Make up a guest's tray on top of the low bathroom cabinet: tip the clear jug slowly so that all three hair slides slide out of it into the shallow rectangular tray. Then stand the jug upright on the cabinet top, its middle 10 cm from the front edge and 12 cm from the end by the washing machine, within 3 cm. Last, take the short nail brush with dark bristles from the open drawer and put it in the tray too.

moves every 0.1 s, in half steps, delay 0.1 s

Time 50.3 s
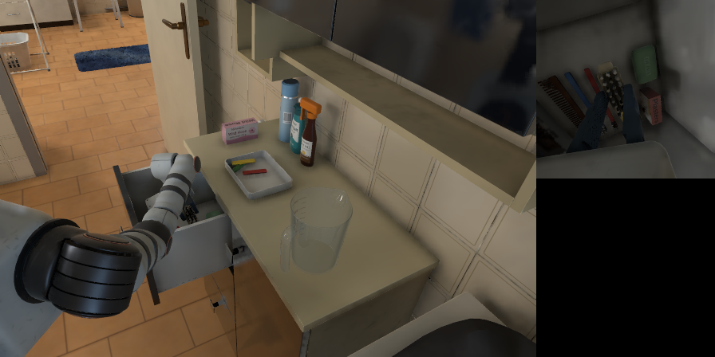C537 R450691465522595523585470544031e445638385

R498454500e500460500
R498460500e500462500
R500462498e500462500
R500460498e500460500
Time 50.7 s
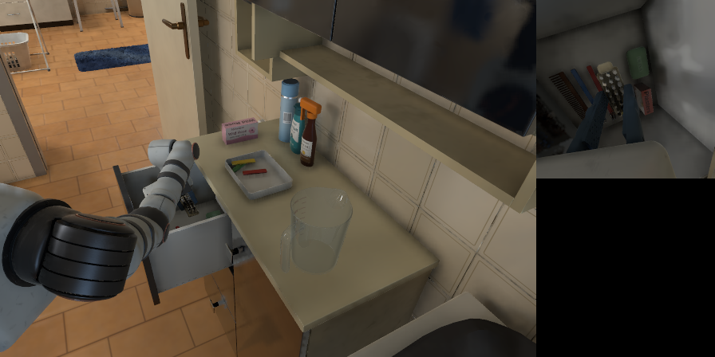C537 R450681465521595523585470544031e445629385

R498458498e500460500
R498458498e500460500
R498458498e500460500
R498460498e500460500
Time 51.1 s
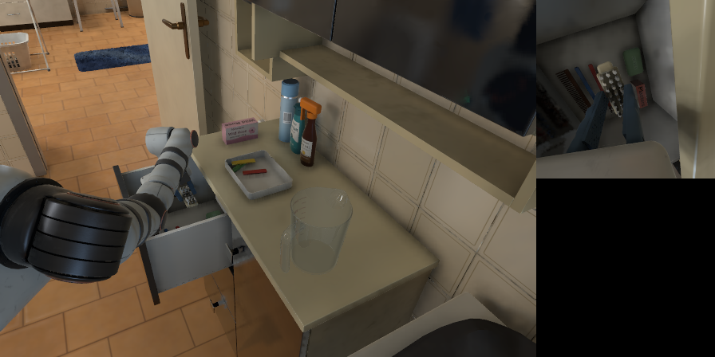C537 R450671465522595523585470544031e445618385

R498462500e502460500
R500462500e502460500
R500460498e502460500
R498456498e500460500
